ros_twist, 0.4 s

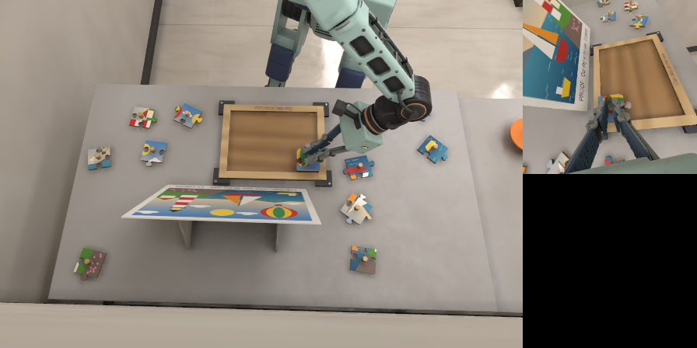R 466 110 63, 30 -53 -79, -88 -48 -1, 10. Base. Camera 847 142 895, -32 -15 -94, -39 92 -1

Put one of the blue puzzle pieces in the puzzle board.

twist: {linear: {x: -0.001, y: 0.002, z: -0.003}, angular: {x: 0.00, y: 0.00, z: -0.02}}
gripper: {position: 0.000}
cmd_vel: {linear: {x: 0.000, y: 0.000}, angular: {z: 0.000}}
